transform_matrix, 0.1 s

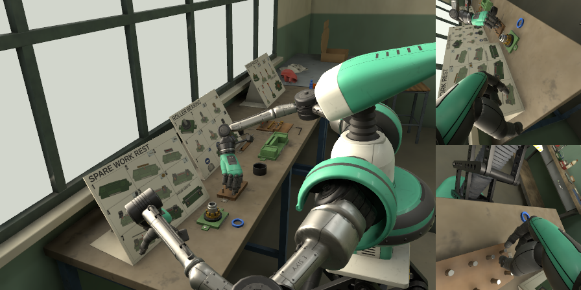R 473 -199 38, 11 7 -99, -72 70 -3, 7, tips 14 31 125, 15 62 125, 7 43 74, -10 40 66, -21 39 60. L 496 283 148, 42 6 -91, -2 100 6, 39, tips 15 -10 125, 15 -83 126, 6 -44 74, -10 -40 66, -22 -39 59. Base. Camera -14 896 782, 40 -81 -42, -90 -43 -3
right matrix: -0.687 -0.718 0.113 0.473 -0.715 0.696 0.071 -0.199 -0.129 -0.032 -0.991 0.038; gripper: 0.007; thumb: 0.014 0.031 0.125; index: 0.015 0.062 0.125; middle: 0.007 0.043 0.074; ring: -0.010 0.040 0.066; little: -0.021 0.039 0.060
left matrix: -0.909 -0.020 0.416 0.496 0.008 0.998 0.065 0.283 -0.416 0.062 -0.907 0.148; gripper: 0.039; thumb: 0.015 -0.010 0.125; index: 0.015 -0.083 0.126; middle: 0.006 -0.044 0.074; ring: -0.010 -0.040 0.066; little: -0.022 -0.039 0.059
base: 0.000 0.000 0.000

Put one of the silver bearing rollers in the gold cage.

right matrix: -0.687 -0.717 0.113 0.472 -0.715 0.696 0.070 -0.199 -0.129 -0.033 -0.991 0.036; gripper: 0.006; thumb: 0.015 0.031 0.125; little: -0.021 0.039 0.059
left index: 0.015 -0.084 0.126; little: -0.021 -0.040 0.059
